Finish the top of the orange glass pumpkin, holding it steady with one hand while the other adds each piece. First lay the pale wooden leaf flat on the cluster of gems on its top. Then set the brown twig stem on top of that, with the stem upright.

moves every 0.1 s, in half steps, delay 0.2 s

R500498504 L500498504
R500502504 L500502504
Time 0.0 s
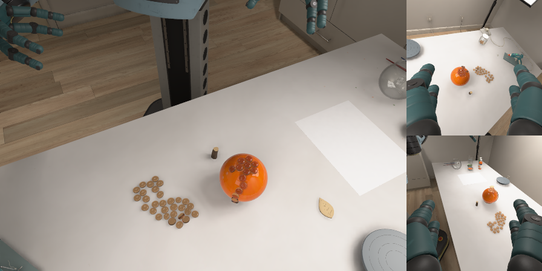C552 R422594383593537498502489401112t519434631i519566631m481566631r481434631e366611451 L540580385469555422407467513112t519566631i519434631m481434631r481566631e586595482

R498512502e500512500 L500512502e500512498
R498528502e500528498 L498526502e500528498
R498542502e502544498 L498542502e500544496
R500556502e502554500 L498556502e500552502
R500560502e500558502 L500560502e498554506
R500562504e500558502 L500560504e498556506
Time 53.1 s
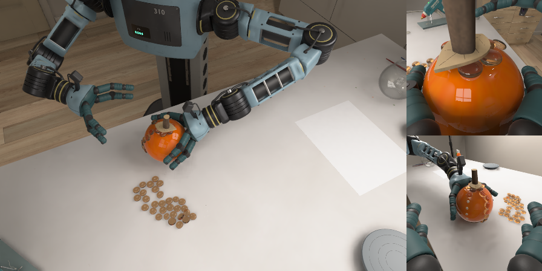C552 R446651385593525473472500404112t518419621i519581621m481581622r481419622e366669463 L473669375411537472470500595112t519572628i519426626m481427627r481574627e582634436

Lt500496502i500508503m500517506r500493503
Lt500489504i500521506m500529509r500482505
Lt500480506i500531508m500535508r500469507
Lm500529507
Li500526506m500529507r500473506
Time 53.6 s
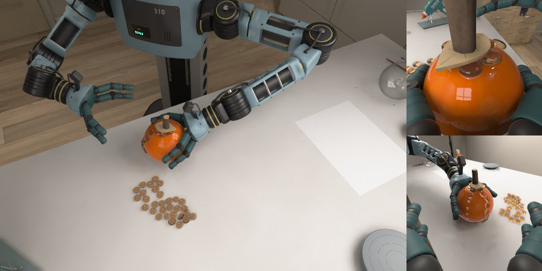C552 R446651385593525473472500404112t518419621i519581621m481581622r481419622e366669463 L473669375411537472470500595112t519567629i519432629m481431629r481568629e582634436

hold
hold
L498488502
L500476502
L504464498500496500500
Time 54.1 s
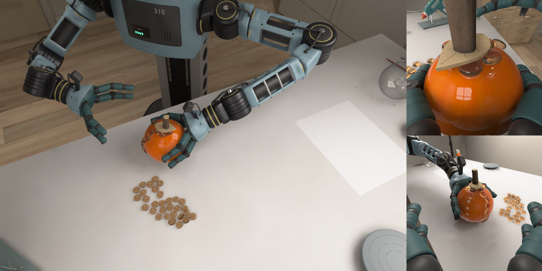C552 R446651385593525473472500404112t518419621i519581621m481581622r481419622e366669463 L473669375411537472470500595112t519566630i519433629m481432629r481567629e582634436

L512460493500494500500
L527468478500486500500
L544480463500478500500
L563490448498472500500
L578494441498466500500
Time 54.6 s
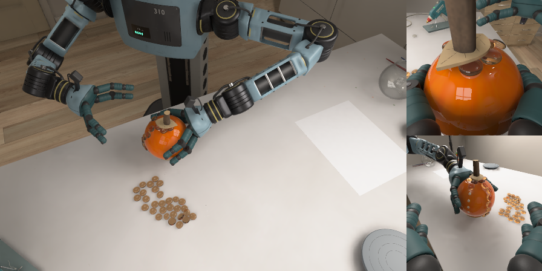C552 R446651385593525473472500404112t518419621i519581621m481581622r481419622e366669463 L476663372413537468465499594112t519566630i519433629m481432629r481567629e583631439

L588496439500464500500
L594496440500464500500
L600498442500464500500
L604498444498464500500
L607498449498464500500
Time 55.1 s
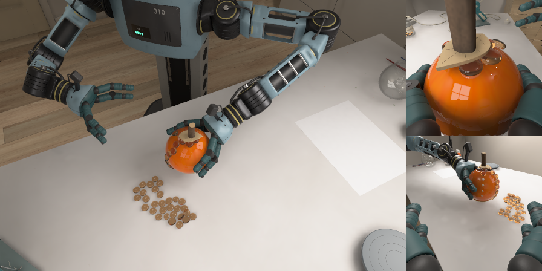C552 R446651384593525473472500404112t518419621i519581621m481581622r481419622e366669463 L494662359423537447443499582112t519566630i519433629m481432629r481567629e585627446

L605498453498468500500
L597498460500470500500
L584502467500476498500
L562512476500482498500
L541520485500488498500
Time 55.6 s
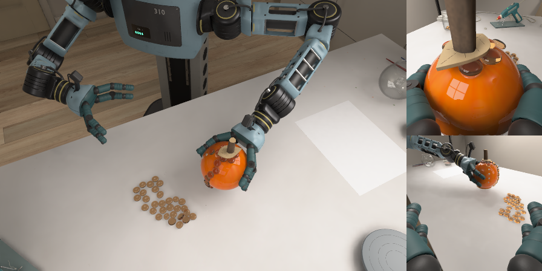C552 R446651384593525473472500404112t518419621i519581621m481581622r481419622e366669463 L516662348438536430425499566112t519566630i519433629m481432629r481567629e587625452

L520526493
L510528499500496500500
L502524502
L500518504
hold
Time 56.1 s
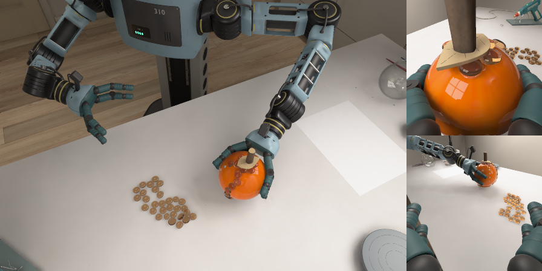C552 R446651384593525473472500404112t518419621i519581621m481581622r481419622e366669463 L524667345443537426421500561112t519566630i519433629m481432629r481567629e587627452

Lt499481505i501525506m501529507r501474506
hold
hold
L500500502t499491503i500512504m500514505r500487504
Lt501500500i500501500m500501500r500501500
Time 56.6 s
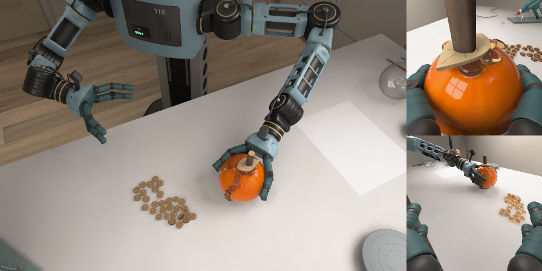C552 R446651385593525473472500404112t518419621i519581621m481581622r481419622e366669463 L524669345444537426420500561112t519566630i519433629m481432629r481567629e587627452

Lt500502500i500498500m500498500r500502500
Lt500504499i500496499m500497499r500504499
L500500502t499508496i500492496m500493496r500508496
Lt499515490i500486491m500487491r500514491
Lt499515489i500486490r500513490
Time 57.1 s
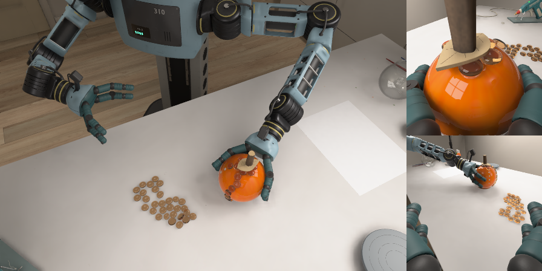C552 R446651385593525473472500404112t518419621i519581621m481581622r481419622e366669463 L524669345444537426420500561112t519571628i519428627m481427627r481571628e587627452

Lt500507495i500493496m500494496r500507495
Lt500499500i500500499m500500499r500501499
Li500502501m500501501r500499501
L503496508m500501501
L511490517
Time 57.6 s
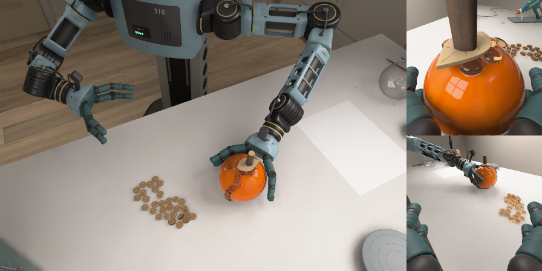C552 R446651385593525473472500404112t518419621i519581621m481581622r481419622e366669463 L524669345444537426420500561112t519582621i519417621m481418621r481582621e587627452

L520482529
L529474542
L537464550
L543454557
L543444557
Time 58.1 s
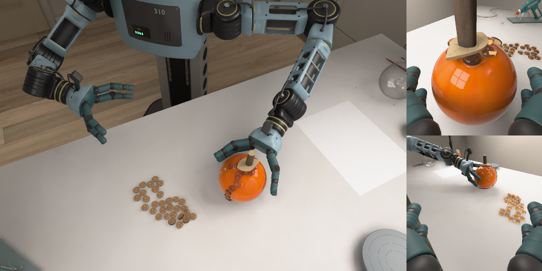C552 R446651384593525473472500404112t518419621i519581621m481581622r481419622e366669463 L528666350444537426420500560112t519581621i519419621m481419622r481581622e588627461

L543438555
L535442548
L526454538
L516470525
hold
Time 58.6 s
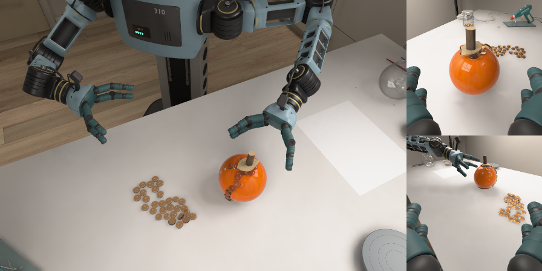C552 R446651385593525473472500404112t518419621i519581621m481581622r481419622e366669463 L537655361444537426420500560112t519581621i519419621m481419622r481581622e587625477

hold
hold
hold
hold
hold
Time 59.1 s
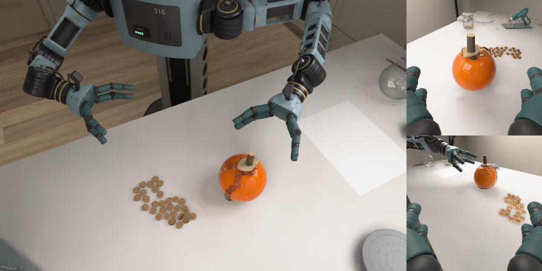C552 R446651384593525473472500404112t518419621i519581621m481581622r481419622e366669463 L538653363444537426420500561112t519581621i519419621m481419622r481581622e586625478

hold
hold
hold
hold
hold
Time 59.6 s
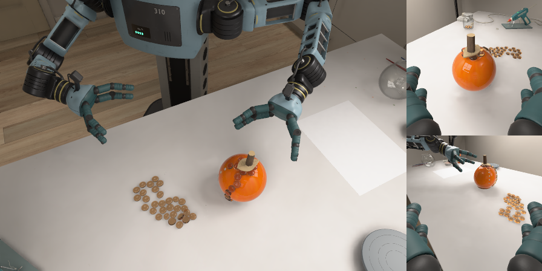C552 R446651385593525473472500404112t518419621i519581621m481581622r481419622e366669463 L538653363444537426420500561112t519581621i519419621m481419622r481581622e586625478

hold
hold
hold
hold
hold
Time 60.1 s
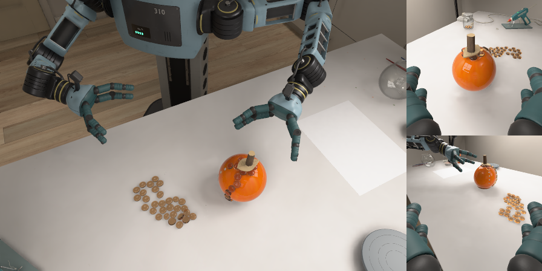C552 R446651385593525473472500404112t518419621i519581621m481581622r481419622e366669463 L538653363444537426420500561112t519581621i519419621m481419622r481581622e586625478

hold
hold
hold
hold
hold
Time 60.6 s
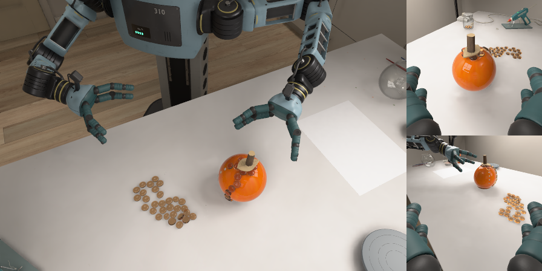C552 R446651385593525473472500404112t518419621i519581621m481581622r481419622e366669463 L538653363444537426420500561112t519581621i519419621m481419622r481581622e586625478

done
